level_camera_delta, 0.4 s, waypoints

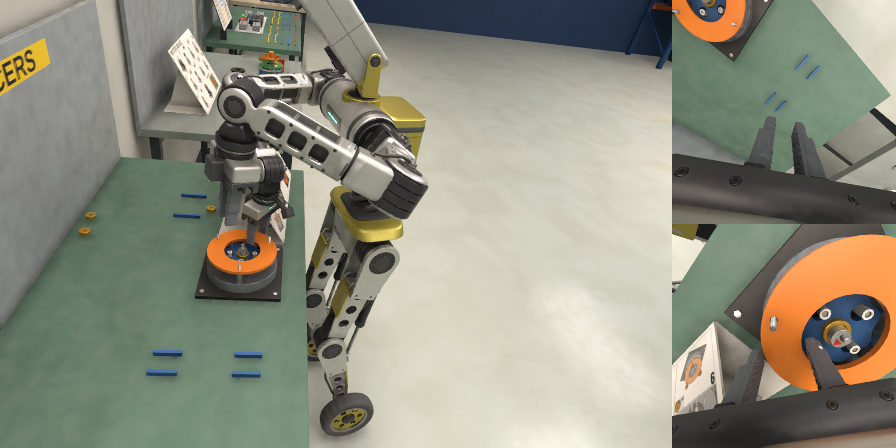R -123 737 987, -13 99 6, -44 -1 -90, 49. L -138 471 683, -10 99 -6, 52 0 -85, 20. Base. Camera 824, 7 56 82, 99 -12 0

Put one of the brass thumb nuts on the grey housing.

R457457491499504499500 L500500500 B500500500
